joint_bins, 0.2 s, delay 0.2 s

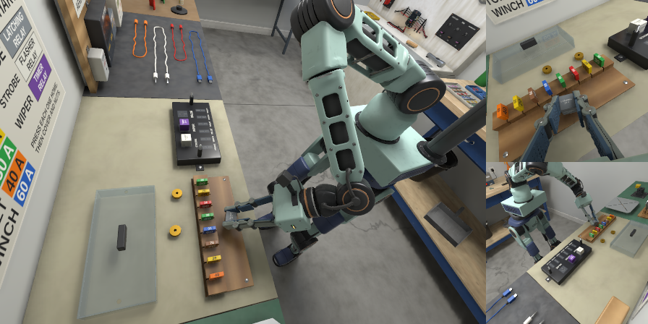R joints 20 68 61 124 -125 88 -43, 546 99 923, 67 -34 -66, -45 -89 1, 27. Torso joints 417. Base. Camera 722 289 1445, -40 -50 -77, -90 38 21

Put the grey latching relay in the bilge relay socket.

129 125 130 129 131 128 127 1 128 128 128 128
